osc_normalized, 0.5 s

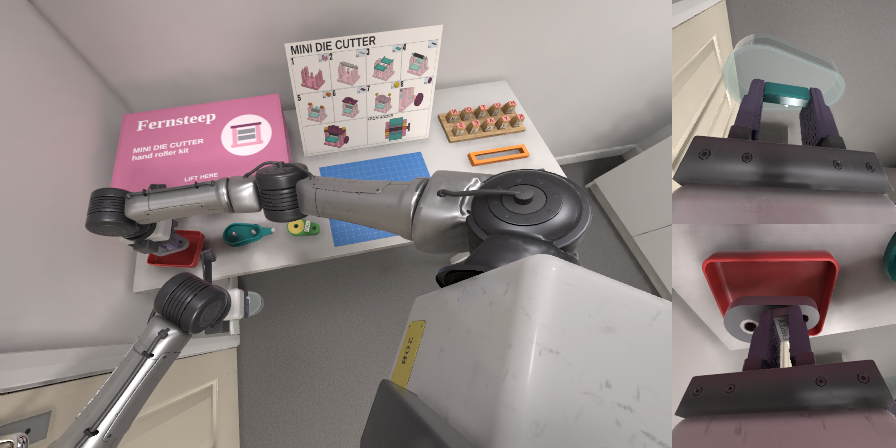R 652 -57 70, 0 0 -100, -85 -53 0, 13. L 404 9 95, 0 0 -100, -85 -53 0, 39. Base. Camera 184 -52 676, 16 -35 -92, -91 -42 0

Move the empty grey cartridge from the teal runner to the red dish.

[-0.006, -0.005, -0.233, -0.012, -0.002, -0.001, 0.43, 0.000, 0.000, 0.000, 0.000, 0.000, 0.000, 1.00, 0.000, 0.000, 0.000]
